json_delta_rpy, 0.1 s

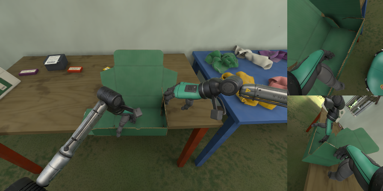R 483 -153 915, 26 10 -96, 37 91 19, 55, tips 15 12 124, 21 82 125, 4 82 125, -12 83 122, -27 84 109. L 438 62 817, -29 17 -94, -80 51 33, 96, tips 15 9 123, 21 -105 124, 4 -106 126, -13 -107 122, -28 -104 102. Base. Head -2 40. Camera 120 -3 1336, 71 -3 -71, -3 -100 0

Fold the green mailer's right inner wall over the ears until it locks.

{"right": {"position": {"x": 5.7, "y": 7.4, "z": 0.4}, "rotation": {"roll": -2.4, "pitch": -1.4, "yaw": 3.2}}}
